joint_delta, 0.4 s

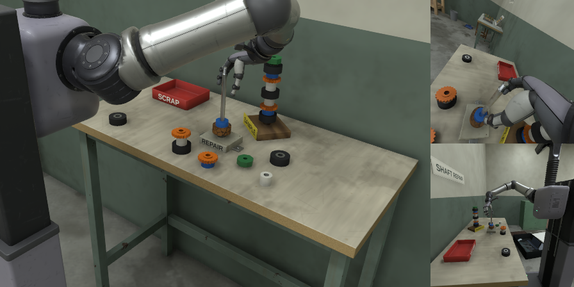R joints 134 49 30 98 -17 -50 -51, 463 -135 962, -30 17 -94, 49 87 0, 57, tips 12 4 105, 20 74 105, 6 74 106, -8 34 55. Torso joints 742. Base. Camera -429 -761 1396, 70 52 -48, 61 -79 4

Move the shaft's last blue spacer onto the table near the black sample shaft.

R368500509502497602421501t500500500i500500500m500500500r500500500 B500500500
